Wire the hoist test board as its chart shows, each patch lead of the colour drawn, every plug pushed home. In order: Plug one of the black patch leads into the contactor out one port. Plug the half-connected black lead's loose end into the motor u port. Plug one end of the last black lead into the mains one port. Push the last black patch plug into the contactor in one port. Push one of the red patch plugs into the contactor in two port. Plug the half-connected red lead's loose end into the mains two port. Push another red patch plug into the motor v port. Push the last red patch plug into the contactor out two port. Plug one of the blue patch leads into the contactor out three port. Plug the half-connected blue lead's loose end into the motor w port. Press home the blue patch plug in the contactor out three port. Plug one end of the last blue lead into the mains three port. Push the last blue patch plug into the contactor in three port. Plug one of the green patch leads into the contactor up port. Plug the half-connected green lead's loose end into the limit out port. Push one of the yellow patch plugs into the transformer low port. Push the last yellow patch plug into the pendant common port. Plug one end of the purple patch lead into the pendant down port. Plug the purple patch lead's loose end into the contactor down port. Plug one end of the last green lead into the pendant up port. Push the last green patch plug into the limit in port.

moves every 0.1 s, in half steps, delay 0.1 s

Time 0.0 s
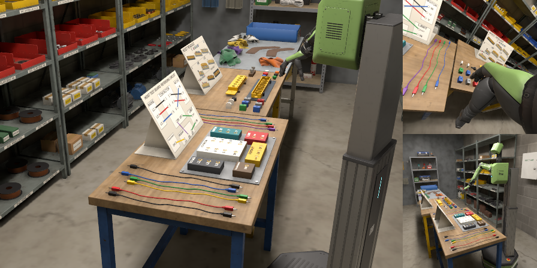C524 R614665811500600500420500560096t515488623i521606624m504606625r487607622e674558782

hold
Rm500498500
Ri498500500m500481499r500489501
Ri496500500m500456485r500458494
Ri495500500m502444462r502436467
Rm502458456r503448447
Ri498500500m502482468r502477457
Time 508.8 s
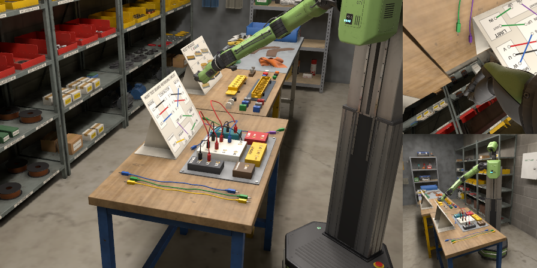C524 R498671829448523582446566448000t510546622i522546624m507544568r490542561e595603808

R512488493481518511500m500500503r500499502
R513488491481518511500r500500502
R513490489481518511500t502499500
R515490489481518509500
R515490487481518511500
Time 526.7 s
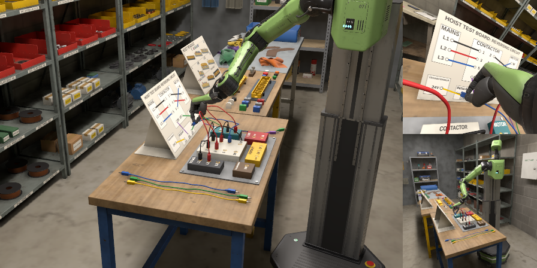C524 R497688717477597496425484564000t515540623i517553623m507545563r490543556e562609758

R505488498498512504500
R504486500500512504500
R503488499500512504500
R502488501500512504500
R502490501500510504500
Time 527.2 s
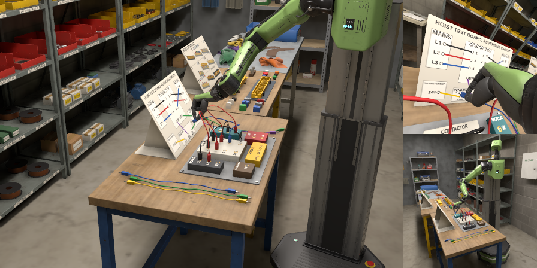C524 R498685717473596498433482572000t515540623i517553623m507545563r490543556e562610757

R501490503500510504500
R501490503501508503500
R500492500501508503500
R500492500501508503500
R499492502501506503500
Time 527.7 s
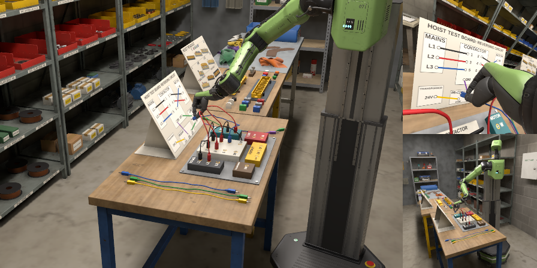C524 R498682718470595500439480577000t515540623i517553623m507545563r490543556e562611756

R499494502501504503500
R499496502501504503500
R500496500
hold
hold
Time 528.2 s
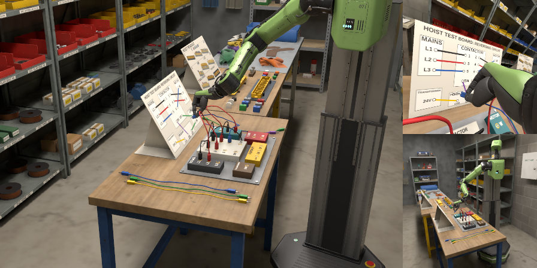C524 R497681718469595501442479578000t515540623i517553623m507545563r490543556e561611756

hold
B500500497
B500500487
B500500472
R501500503 B500500456
R502500505500502500500 B500500444
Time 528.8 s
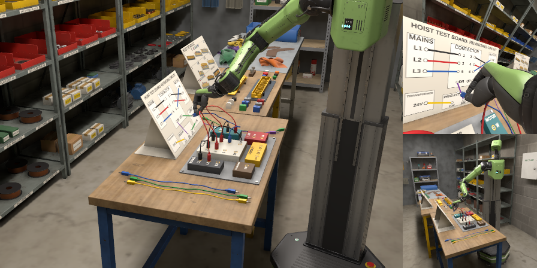C524 R499681729469595504447479582000t515540623i517553623m507545563r490543556e565610763

B500500434
R501500503 B500500428
B500500425
B500500425
B500500428
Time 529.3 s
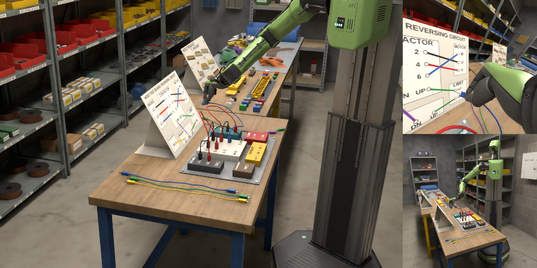C524 R511682769471595512471479593000t515540623i517553623m507545563r490543556e584611784

B500500435
B500500445
B500500456
R498498496 B500500469
B500500485
